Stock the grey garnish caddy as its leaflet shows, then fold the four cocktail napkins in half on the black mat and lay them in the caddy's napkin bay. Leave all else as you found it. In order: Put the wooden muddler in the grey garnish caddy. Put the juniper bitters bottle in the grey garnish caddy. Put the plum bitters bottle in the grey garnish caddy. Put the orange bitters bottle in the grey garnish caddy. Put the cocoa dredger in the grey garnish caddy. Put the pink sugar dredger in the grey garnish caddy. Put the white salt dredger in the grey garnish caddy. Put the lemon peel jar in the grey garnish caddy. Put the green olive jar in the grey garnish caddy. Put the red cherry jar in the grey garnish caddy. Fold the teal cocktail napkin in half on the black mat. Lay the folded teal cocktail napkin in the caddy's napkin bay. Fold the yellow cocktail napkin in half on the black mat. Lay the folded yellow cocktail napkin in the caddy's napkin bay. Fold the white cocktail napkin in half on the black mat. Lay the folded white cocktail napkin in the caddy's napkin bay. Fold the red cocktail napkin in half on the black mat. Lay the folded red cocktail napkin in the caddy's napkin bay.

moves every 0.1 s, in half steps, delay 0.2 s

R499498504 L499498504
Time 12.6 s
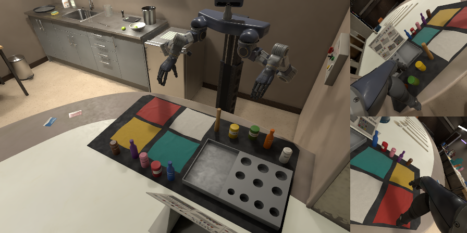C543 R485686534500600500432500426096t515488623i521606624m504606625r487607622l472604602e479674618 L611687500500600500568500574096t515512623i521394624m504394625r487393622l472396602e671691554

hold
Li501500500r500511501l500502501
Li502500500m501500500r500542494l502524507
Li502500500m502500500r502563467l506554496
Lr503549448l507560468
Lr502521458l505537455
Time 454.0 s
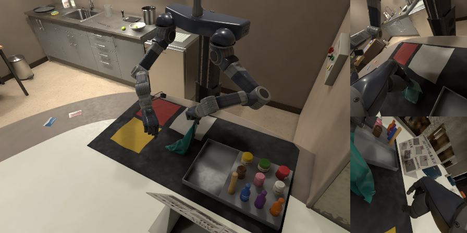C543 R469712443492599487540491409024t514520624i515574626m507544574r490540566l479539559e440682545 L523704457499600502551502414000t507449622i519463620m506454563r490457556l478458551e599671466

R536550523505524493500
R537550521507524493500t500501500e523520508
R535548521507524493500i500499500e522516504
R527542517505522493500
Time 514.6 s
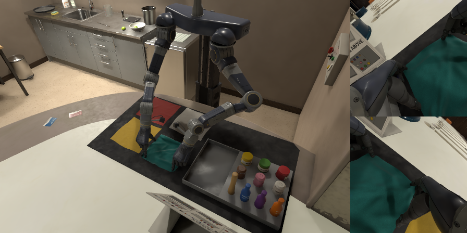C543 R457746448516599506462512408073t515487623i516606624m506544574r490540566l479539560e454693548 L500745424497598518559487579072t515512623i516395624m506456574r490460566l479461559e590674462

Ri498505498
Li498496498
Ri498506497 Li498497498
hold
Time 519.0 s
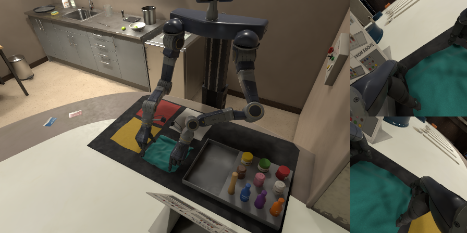C543 R456742445512599495452501412071t515487623i515602625m506544574r490540566l479539560e475707547 L495742422491599507550499587072t515512623i515395624m506456574r490460566l479461559e591682451

R449500543502508500500 L443500534500508500500e448494496 B501513520
R452500540502508500500 L445498532500508502500 B501512519
R456498537500506500500 L450498529500506500500 B501511517
R461498535500506502500 L457498524500506500500 B501511516
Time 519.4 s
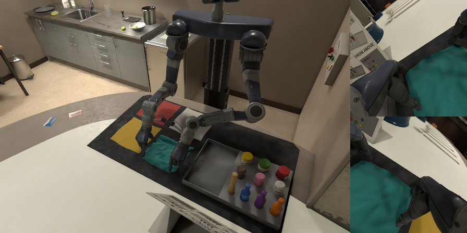C543 R457742445512599496452502412071t515487623i515602625m506544574r490540566l479539560e483709544 L495742422490599507549499587072t515512623i515395624m506456574r490460566l479461559e592681449

R465500532500506502500 L461498523500506502500 B501510514
R471498525500504500500 L468498520500504502500 B501508512
R476498520500504500500 L475498516500504500500 B501506510
R480500519 L477498512 B500505508
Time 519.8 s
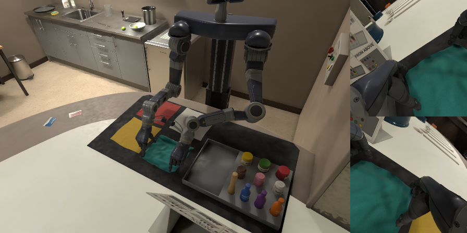C543 R457742445511599495452501412071t515487623i515602625m506544574r490540566l479539560e490710542 L495742422490599507549499587072t515512623i515395624m506456574r490460566l479461559e592681449

R485500514500502500500 L484500511498502500500e484492497 B500504505
R492498509 L492500511 B500502503
hold
L500498502
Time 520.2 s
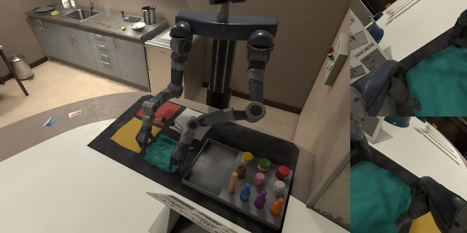C543 R457742445511599496453501412071t515487623i515602625m506544574r490540566l479539560e493710540 L495742422490599506549499587072t515512623i515395624m506456574r490460566l479461559e592679448

hold
hold
R502498502
hold
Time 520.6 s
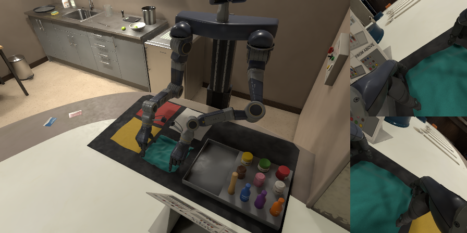C543 R456742445511599496453501412071t515487623i515602625m506544574r490540566l479539560e493710540 L495742422490599506549499587072t515512623i515395624m506456574r490460566l479461559e592679449

hold
R502500502t500505502i500495501 L502502502t500490502i500505502
R502504502t500510502i500495501 L502504502t500494502
R502508502i500497500 L504508503500502500500t500489502i500506502m500500499r500499499l500500499
R502510502i500502499 L504510501t500497500m500501500l500500501
R502510502498502500500i500504498 L504510501500502502500t500498499i500504500m500500501l500500501
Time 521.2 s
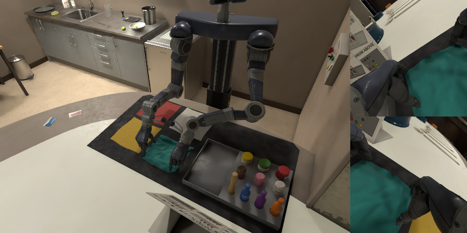C543 R456743445511599496453501412062t516493624i515595627m506544574r490540566l479539560e493710540 L495743422490599506549499587064t515506625i515398625m506456574r490460566l479461559e592680449

R502508502 L502508502t500501499i500502500m500500501
R502506502t500501500i500505499r500500499 L502506502i500501499
R502504502t500510501i500497500m500500498r500500498l500500498 L502504502t500492501i500506501m500500499l500500499
Rt500500499i500503498m500499500r500500499l500501500 Lt500501500i500501500
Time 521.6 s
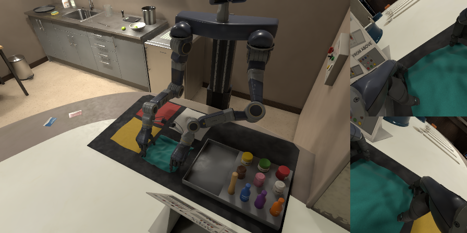C543 R456745445512599495452501412056t515497625i515593627m506544574r490540566l479539560e494710541 L495745422490599507550499586057t515502624i515404626m506457575r490459566l479461560e592681449

Ri500502498l500500501 Lt500502500
R504498501500500502500t500503500i500499500l500500501 L502498500i500497499r500500501
Rt500498500i500501500r500500501
hold
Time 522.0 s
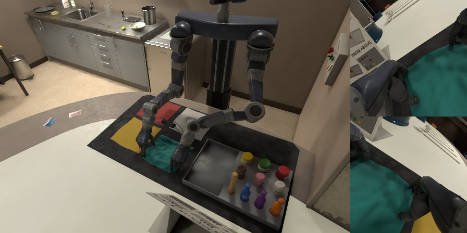C543 R456746445511599495452501412055t515499624i515595625m506543574r490540565l478539560e494710541 L495746422490599506550500586056t515502625i515405626m506457574r490459566l478461559e592681450

hold
hold
hold
L504498501
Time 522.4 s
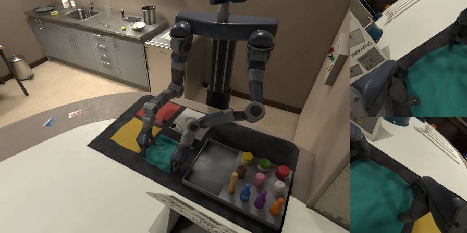C543 R457746445511599495452501412056t515498625i515596626m506543574r490540566l478539560e494710541 L495746422490599506550500586057t515502625i515404625m506457574r490459566l478461559e592681450

hold
R504498501
hold
hold
hold
